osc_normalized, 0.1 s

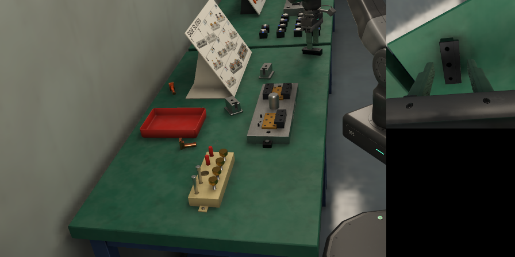R -67 -624 49, 0 0 -100, 85 52 0, 50. Base. Camera 1015 976 830, -26 -82 -51, -91 38 -15

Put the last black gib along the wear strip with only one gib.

[0.002, -0.005, -0.018, 0.000, 0.000, 0.000, 0.10, 0.000, 0.000, 0.000]
